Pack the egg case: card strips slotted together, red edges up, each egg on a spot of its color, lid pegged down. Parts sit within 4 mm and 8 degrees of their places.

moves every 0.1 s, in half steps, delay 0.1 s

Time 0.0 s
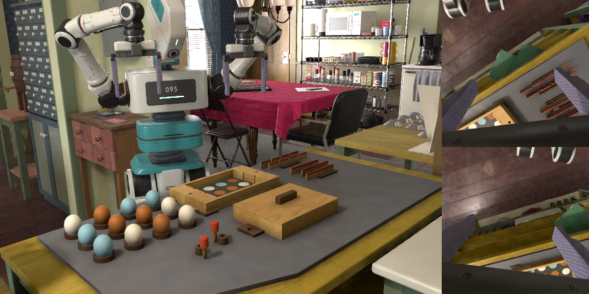C515 R430554623500600500596500529128e366502659 L522559650500600500596500529128e550507718

hold
B500500496
B500500484
B500500468
L496500498 B500500454
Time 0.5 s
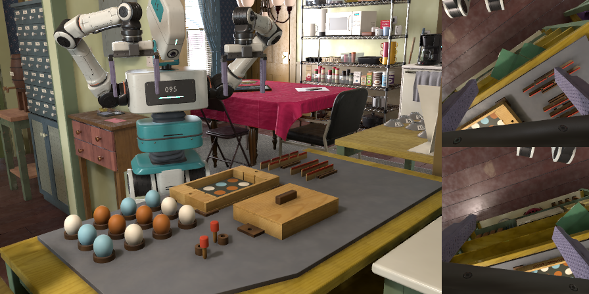C515 R425553624500600500597500524128e363502663 L518559647500600500597500524128e549507713

R496500500 B500500443
B500500435
B500500431
B500500432
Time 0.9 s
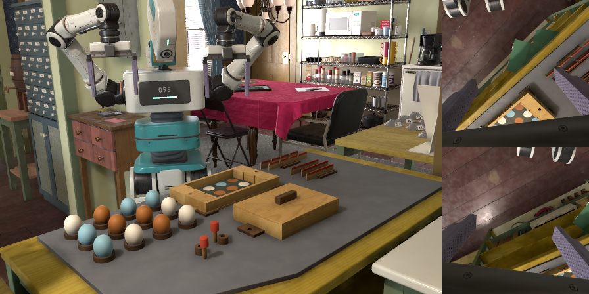C515 R407554627500600500600500508128e353502674 L502559635500600500600500508128e545507698

B500500436
L500500500 B500500444
B500500456
B500500470
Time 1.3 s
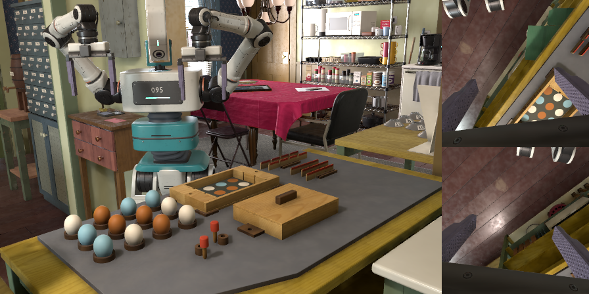C515 R387554635500600500599500489128e343502692 L482559624500600500599500489128e536507677

R503500499 L503500499 B500500485
L504500500 B504500497
R503500499 B512500501
B523500501
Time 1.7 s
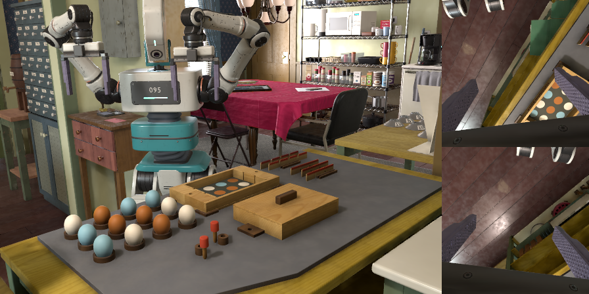C515 R384553635500600500599500485128e341502695 L479559621500600500599500485128e533507670

B534500500
B544500500
B552500500
B558500499
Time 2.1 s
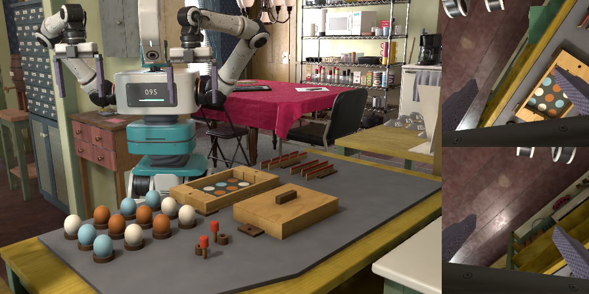C515 R382553620500600500599500485128e339502683 L476559606500600500599500485128e531507658

B562500499
B564500500
B565500500
B564500500
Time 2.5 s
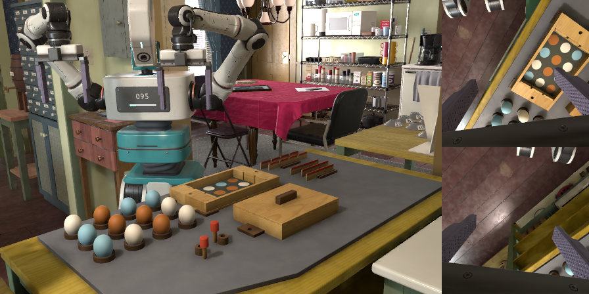C515 R377554593500600500599500485128e335502656 L472559578500600500599500485128e527507631

B560500500
B555500500
B549500499
B541500500
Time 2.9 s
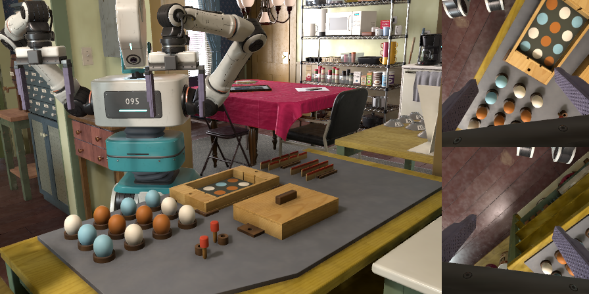C515 R373554567500600500599500485128e331502630 L468559552500600500599500485128e523507604

B531500500
B520500500
B509500500
B502500503
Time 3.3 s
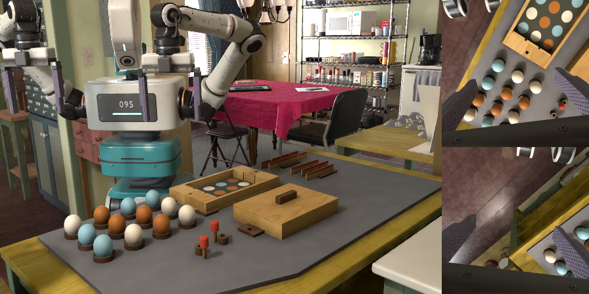C515 R371554554500600500599500485128e329502615 L466560540500600500599500485128e521507589

B499500511
B500500521
R501500498 B500500531
B501500540
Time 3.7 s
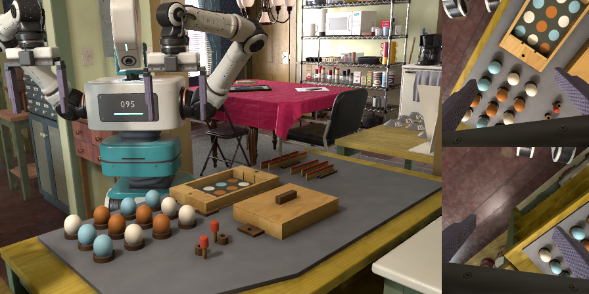C515 R376553553500600500599500489128e330502612 L471559542500600500599500490128e523507593

R503500499 L502500501 B501500548
L502500501 B500500555
L502500501 B500500562
B500500568
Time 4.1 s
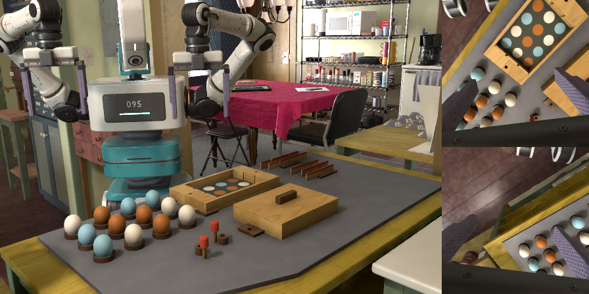C515 R392554546500600500600500505128e337502598 L487559551500600500600500505128e530507607

B500500573
B500500576
R502500501 L502500501 B500500578
B500500579
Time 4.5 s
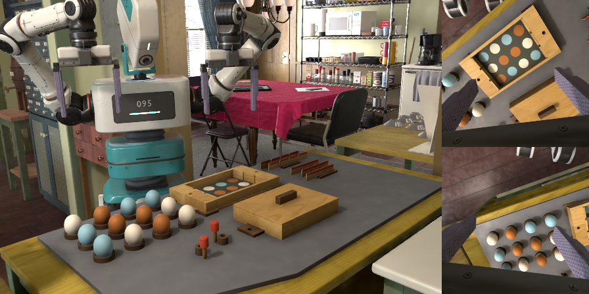C515 R416554541500600500596500527128e351502580 L508559567500600500596500528128e537507631

B500500579
B500500577
B500500574
B500500570
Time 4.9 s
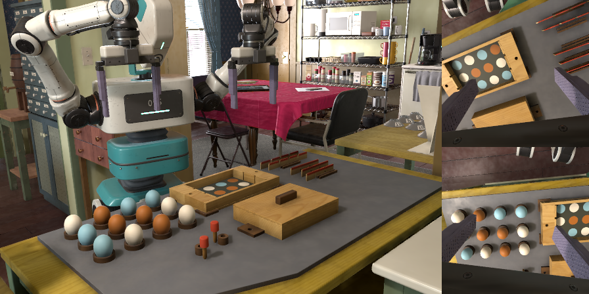C515 R443554541500600500587500549128e370502564 L526559589500600500587500550128e539507659

B500500565
B500500559
R498500499 L498500499 B500500552
B500500544
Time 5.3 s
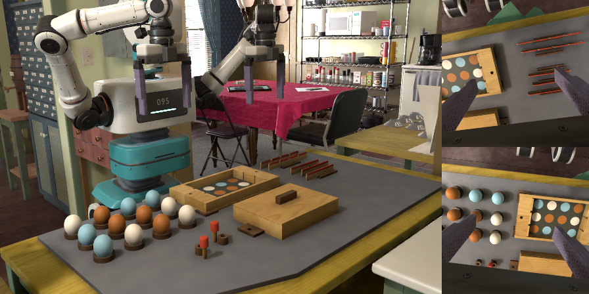C515 R466554548500600500575500567128e393502553 L537559612500600500574500567128e533507685

B500500535
R498500499 B500500525
L499500497 B500500515
R498500499 B500500506
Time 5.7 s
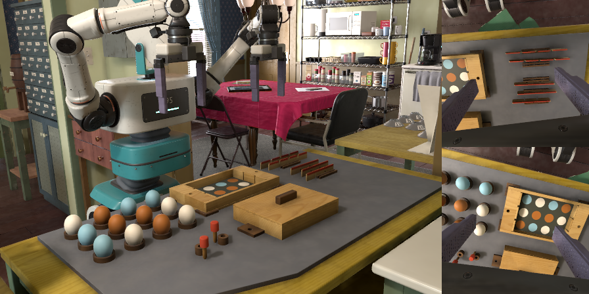C515 R474554551500600500569500572128e400502551 L539559621500600500569500573128e531507693

hold
hold
hold
hold
R491508491500504500460 L502506501500494500460
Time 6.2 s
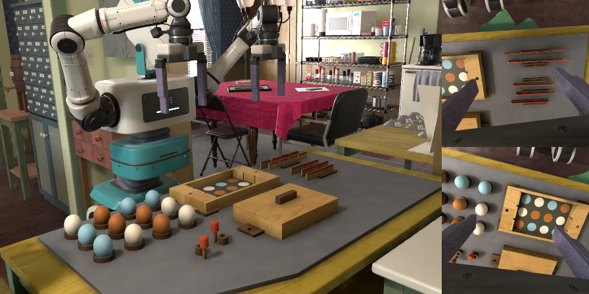C515 R474554551500600500569500573128e400502550 L539559621500600500568500573128e530507694

R479518480500512500460 L503512504500488500460e511510506
R462532464500520500460e462520473 L505520507500480500460e519520508
R451542451500528500500e448534461 L509530509500470500500e521524511
R442550442500534500460e443546454 L510534507500466500460e520526513
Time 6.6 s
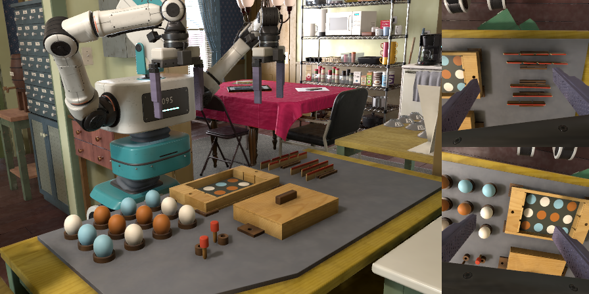C515 R469557547500600500575500567122e395504547 L540562622500600500562500579111e532509695

R440552439500534500460e441550458 L509534509500464500460
R437554440500534500473e441550466 L508534511500464500460
R437554440499534502500e444556468 L511534510500464500460e511518513
R439552440499534502500 L511536510500466500460e519526512
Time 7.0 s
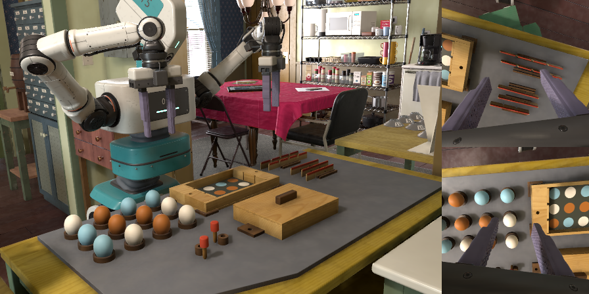C515 R456569533501600500589499545055e382515538 L542570624500600500538500593071e535513698

R441552440500534500500 L511536510500466500466e514522512
R440552439500534500500e449562480 L511536510500464500500
R437552440499534502500 L508534511500464500500e510518512
R439552440499534502500 L509534509500464500500e516526513
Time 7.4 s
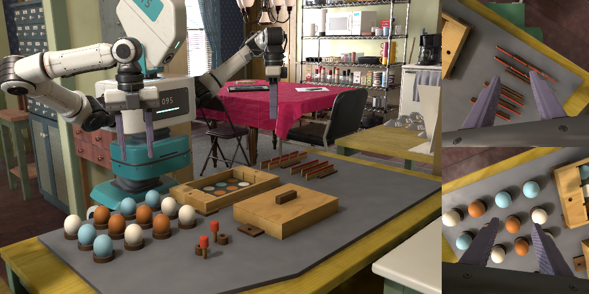C515 R443581520501600500598499520055e370528533 L544578626500600500512500599047e538518700

R447546447500532500500 L511536510500464500500
R461534459500524500500e475540496 L511536510500464500500
R473522474499514502500e487532495 L511536510500466500500e510520512
R488510489499506502500e495516497 L510536512500466500500e514528512
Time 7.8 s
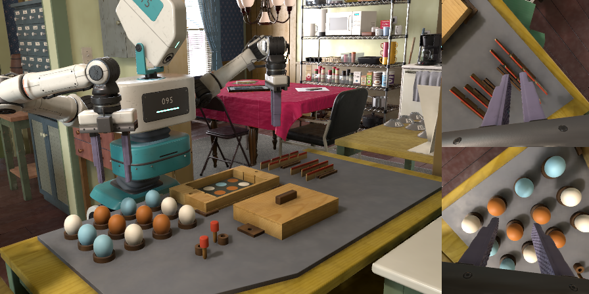C515 R431591509501600501600499497055e361538532 L546585628500600500484500599016e540522703

L511536513500464500500
L511538510500464500500
L509538509500464500500e509522509
L509538509500464500500e511528508
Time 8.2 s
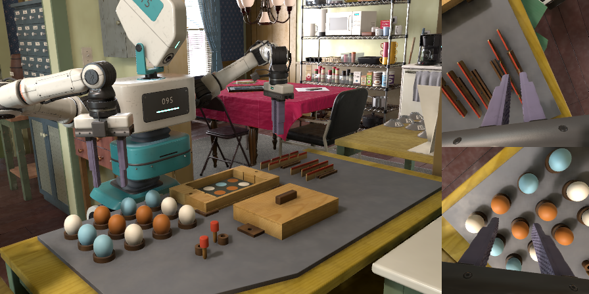C515 R430592507500600500600500494055e361541531 L549595631500600500455500589016e543529706

L508540506500466500500
L506548506500472500500
L505556507500480500500e514536507
L504552505e514538507
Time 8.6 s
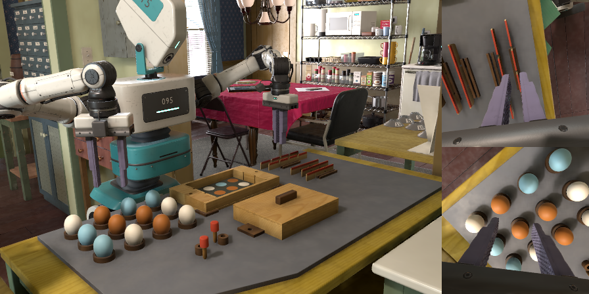C515 R430592507500600500600500495055e361540531 L550603632500600500436500577016e545532707

R500500500 L504538502
L500520500
hold
hold
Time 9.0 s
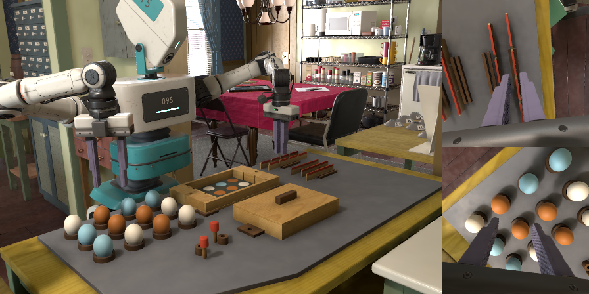C515 R430592507500600500600500495055e361540531 L551612633500600500433500575016e547538707

hold
L499510502
L497520501
L499524502
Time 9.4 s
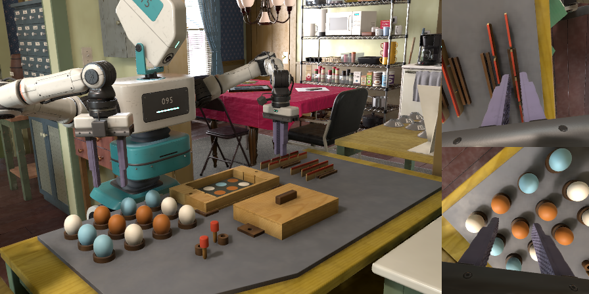C515 R430592507500600500600500495055e361540531 L550614633500600500434500575016e547538708

L500520500498500499484
L500512500
hold
hold
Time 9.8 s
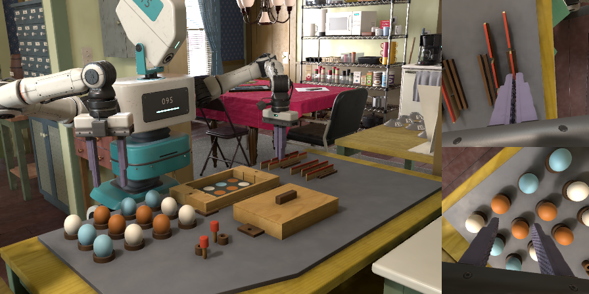C515 R430592507500600500600500495055e361540531 L551617633500600500434501575002e547540708

hold
hold
L500486500
L499466497
L491442491
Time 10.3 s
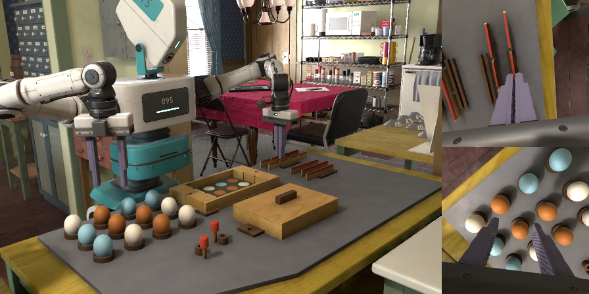C515 R430592507500600500600500495055e361540531 L551615633500600500434501575002e547539708

L482430479499500502500e492466480
L461450454e495458454
L442478431e499462429
L436494421499500502500e498468418
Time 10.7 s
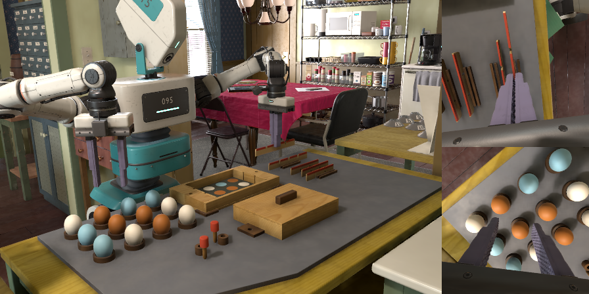C515 R430592507500600500600500495055e361540531 L544603626500600499434500575002e546533703

L434500420e496472418
L431502421e492476417
L432500419496500503500e487480414
L434500420
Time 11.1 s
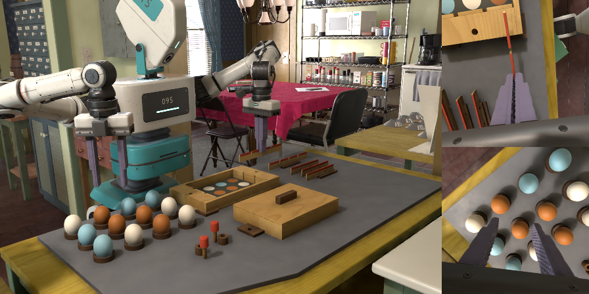C515 R430592507500600500600500495055e361540531 L530603608499600499434500575002e545526684

L434500420
L433500422
L433500422497500501500e465492416
L434500420496500503500e461496420
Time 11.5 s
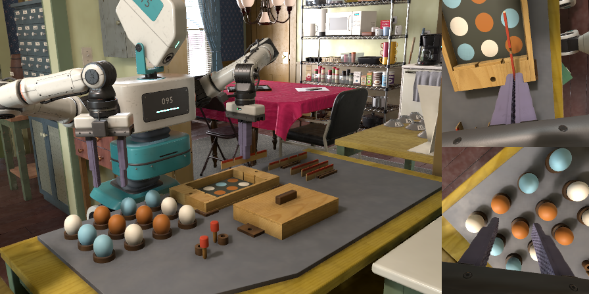C515 R430592507500600500600500495055e361540531 L515603590498600499434500575002e540523664

L434500420e458502421
L436502423e454506424
L440506430497500501500e455510431
L458512451e471512453
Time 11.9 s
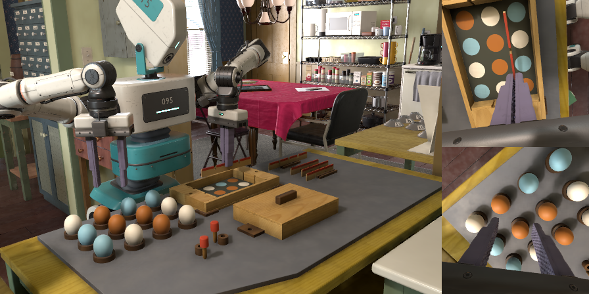C515 R430592507500600500600500495055e361541531 L499603571497600498433500575002e528524642

L476514472e484510474
L492510489e496506491
L499504497499500502500e500502500
hold
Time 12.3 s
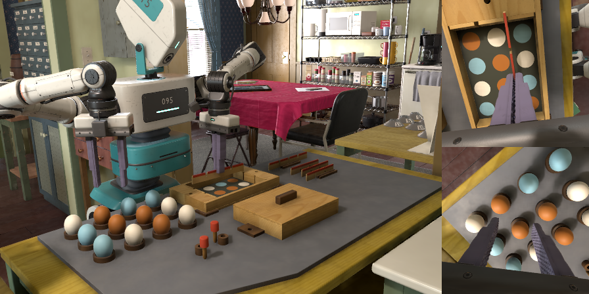C515 R430592507500600500600500495055e361540531 L496606567497600497433500575002e526526638

hold
L502504501
L504510502
L505514503
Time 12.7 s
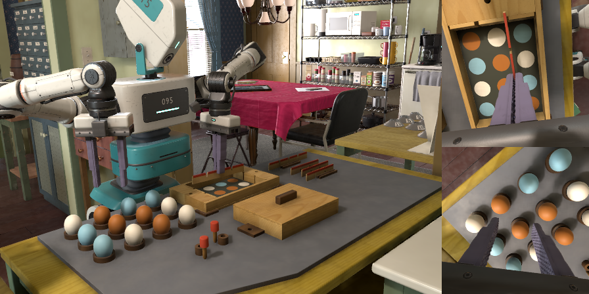C515 R430592507500600500600500495055e361541531 L496607567496600497433500575002e526526639

L505516503
L504518502501500498500
L501520503
L499524502504500497500
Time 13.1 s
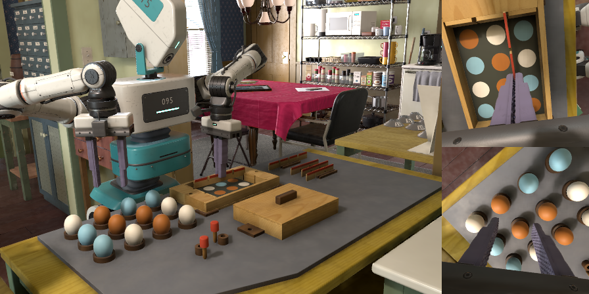C515 R430592507500600500600500495055e361541531 L497610568497600497433500575002e527528638

L498524499505500496500
L497522496
L499518497
L500512500
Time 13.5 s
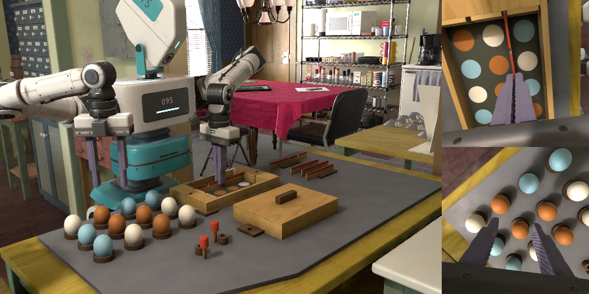C515 R430592507500600500600500495055e361541531 L497615568499600499433500575002e525529636

hold
hold
L500504500501500498500
L500502500503500499514
hold
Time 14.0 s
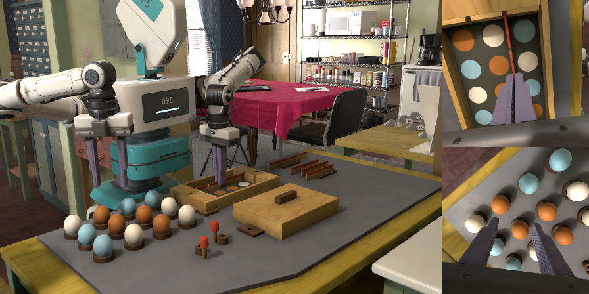C515 R430592507500600500600500495055e361541531 L497615568499600499433500575002e525529635

L499502502501500498500
hold
hold
hold
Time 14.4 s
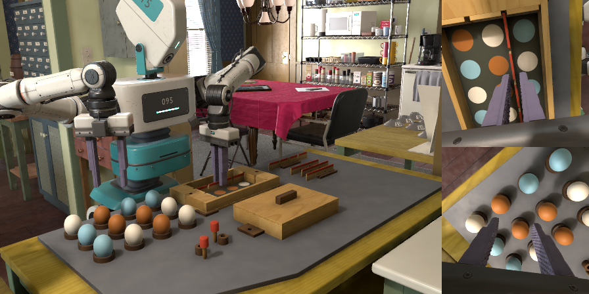C515 R430592507500600500600500495055e361541531 L496615568500600499434500575016e525529635

hold
hold
L500484500
L504468502
L519460519
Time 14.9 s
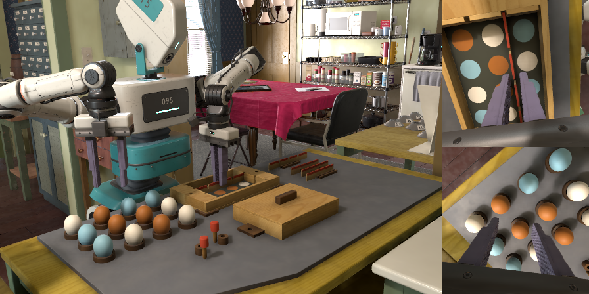C515 R430592507500600500600500495055e361541531 L497614568500600500434500575016e525529635

L539462538e524474544
L557476555e538478561
L568492568e546488572
L573500572
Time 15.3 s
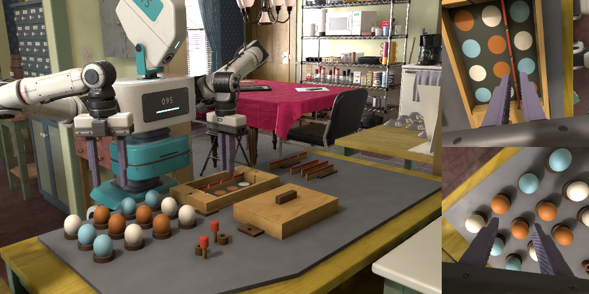C515 R430592507500600500600500495055e361540531 L504606575500600499433501575016e530524645

L573500572
L573500572503502499500
L574500573
L573500572e527506582
